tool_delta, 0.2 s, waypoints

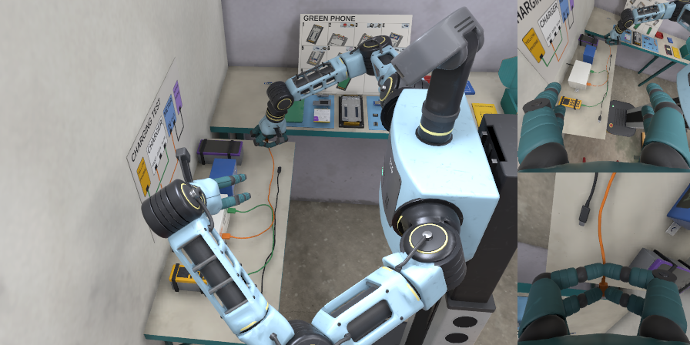R -20 1009 1183, -21 97 15, -94 -16 -29, 0, tips 19 -5 107, 19 5 107, -19 9 109, -19 -10 109. L -124 650 620, 12 66 74, 97 -22 3, 112, tips 19 66 131, 19 -66 131, -19 -66 131, -19 66 131. Base. Camera 1077, -3 69 72, 100 5 0

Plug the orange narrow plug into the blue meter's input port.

R515512479492491475500t500504497i500492494m500490492r500510493 Lr500500500 B500500500
